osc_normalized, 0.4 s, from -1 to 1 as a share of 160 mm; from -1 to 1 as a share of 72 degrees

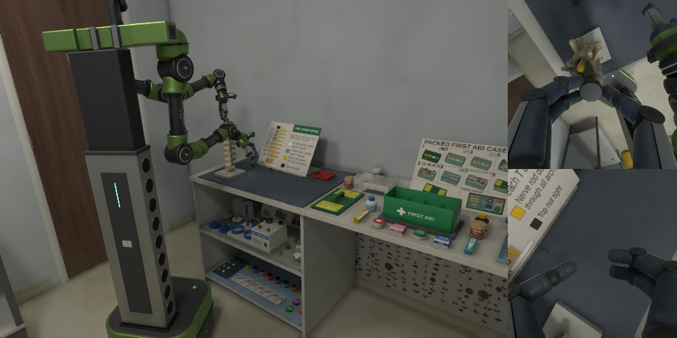R 452 -474 957, 14 -57 -81, -99 -6 -13, 36, tips 0 -27 129, 12 26 130, -12 27 131. L 543 -276 1165, 0 0 -100, -87 -50 0, 22, tips 0 20 145, 12 -19 146, -12 -19 146. Base. Camera -1355 -899 1507, 92 23 -32, 22 -97 -6

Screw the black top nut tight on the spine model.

[0.000, 0.000, 0.000, 0.000, 0.000, 0.000, 0.42, 0.000, 0.000, 0.000, 0.000, 0.000, 0.000, 0.000, 0.000, 0.000, 0.008, -0.004, -0.001, 0.006, 0.002, 0.312, 0.60, 0.000, 0.064, 0.018, 0.000, -0.060, 0.017, 0.000, -0.055, 0.014, 0.000, 0.000, 0.000]
